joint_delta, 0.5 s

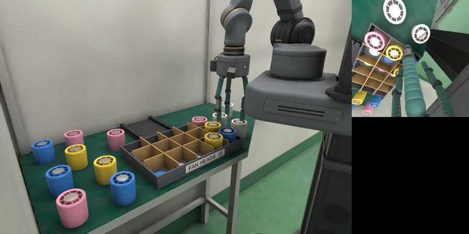R joints 76 -127 19 146 -4 18 77, 237 17 107, 0 0 -100, -52 -85 0, 72. Torso joints 780. Base. Camera 10 747 389, 48 -80 -36, -86 -51 -1

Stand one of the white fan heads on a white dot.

R763483534506494458281500
